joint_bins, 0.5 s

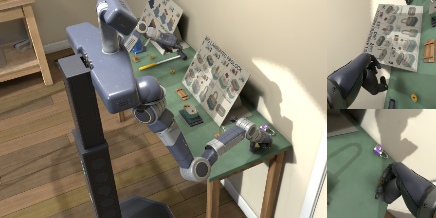R joints 49 39 -70 74 32 -52 7, 584 -235 -2, 0 0 -100, 99 17 0, 15, tips 17 26 106, 17 68 107, 6 43 74, -10 40 66, -21 39 60. L joints 81 39 -47 93 72 -76 -75, 496 425 183, 49 13 -86, -64 73 -25, 14, tips 17 -26 106, 17 -68 108, 7 -43 74, -10 -40 66, -22 -39 59. Torso joints 660. Base. Camera -299 -1254 1346, 30 71 -64, 90 -42 -5

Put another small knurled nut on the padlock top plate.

128 128 128 128 128 128 128 13 128 131 128 128 122 128 128 128 128 128 128 128 128 128 128 128 128 128 128 128 128 128 39 128 128 128 128 128 128 128 128 128 128 128 128 128 128 128 128 128 128 128
